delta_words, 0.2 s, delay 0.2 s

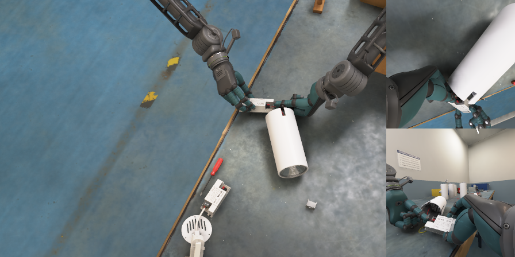R 64 1320 823, 63 64 -44, -17 -44 -88, 34, tips 14 22 124, 23 71 125, 6 71 125, -10 43 56. L 144 1316 805, -95 24 19, -23 -97 6, 0, tips 13 -42 126, 17 -52 126, 7 -44 65, -10 -42 58. Base. Camera 1352, -7 87 49, 100 8 0

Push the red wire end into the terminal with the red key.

R right 0 tipaway 0 close 15t504530491i499484496m500487495r500499500 L right 1 up 3 tipnear 4 tipright 14t503486496i502513495m500500499r500500499 B500500500
